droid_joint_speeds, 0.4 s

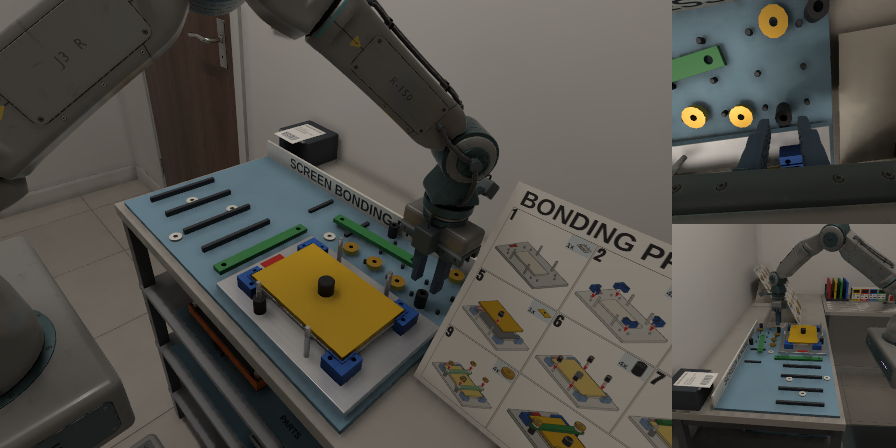R joints 9 48 -24 86 23 51 -36, 590 -249 890, 0 0 -100, -10 -100 0, 28. Torso joints 528. Base. Camera 121 -455 1323, 62 54 -58, 69 -72 7

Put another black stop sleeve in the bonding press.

[0.01, 0.06, 0.02, 0.01, 0.02, -0.07, 0.00, 0.73, 0.000, 0.000, 0.000, 0.000]
